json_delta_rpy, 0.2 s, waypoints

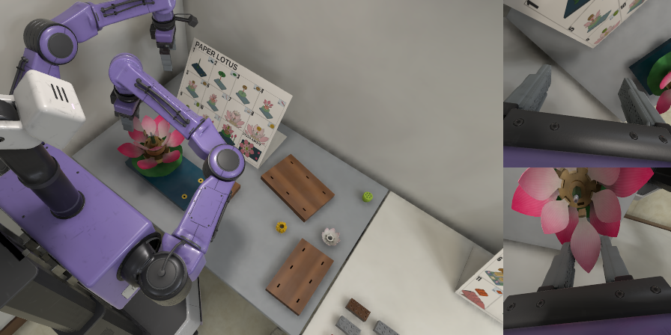R 349 177 248, -7 15 -99, -89 -45 -1, 38. L 620 277 258, 0 0 -100, -80 -59 0, 94. Base. Camera -4 -458 1085, 46 26 -85, 59 -80 7

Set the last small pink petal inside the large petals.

{"right": {"position": {"x": -1.5, "y": 6.5, "z": -37.2}, "rotation": {"roll": 0.7, "pitch": -0.3, "yaw": 1.9}}, "left": {"position": {"x": 0.1, "y": -0.7, "z": 0.2}}, "base": {"forward": -0.1, "left": 0.0, "turn_left": 0.0}}
